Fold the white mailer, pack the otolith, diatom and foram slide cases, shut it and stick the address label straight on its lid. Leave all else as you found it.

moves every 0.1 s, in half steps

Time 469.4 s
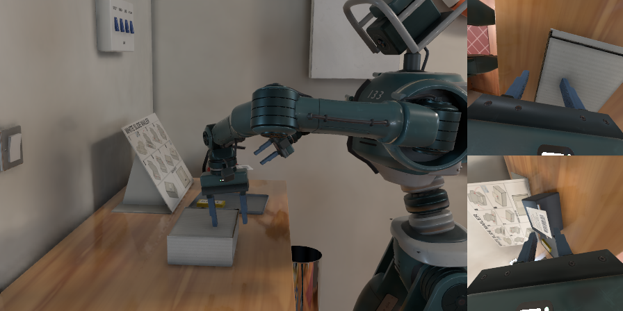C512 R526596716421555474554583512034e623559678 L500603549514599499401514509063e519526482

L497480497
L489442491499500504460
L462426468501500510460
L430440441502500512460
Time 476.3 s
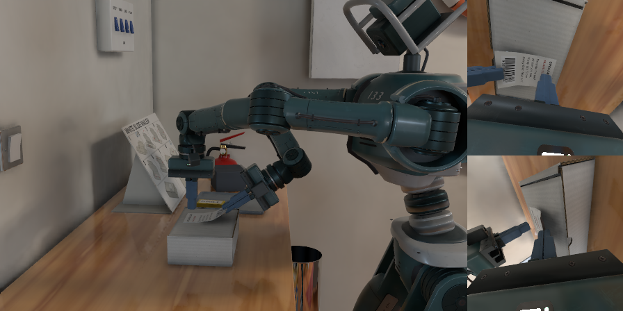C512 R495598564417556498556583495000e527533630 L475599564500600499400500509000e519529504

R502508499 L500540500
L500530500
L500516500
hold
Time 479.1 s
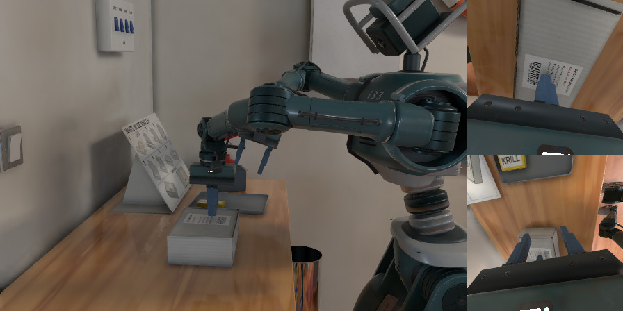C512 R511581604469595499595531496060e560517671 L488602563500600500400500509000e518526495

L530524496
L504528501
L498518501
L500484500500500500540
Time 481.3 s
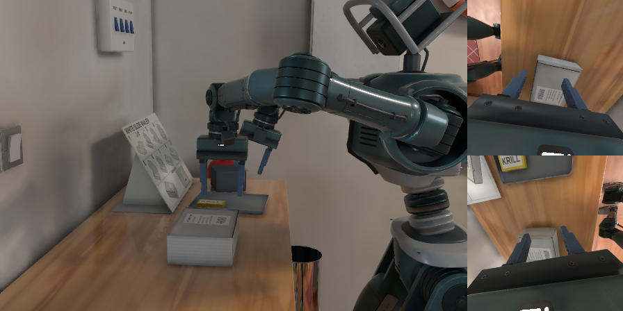C512 R511581604469595500595531496060e560517671 L495579529500600500400500509070e528512462

done
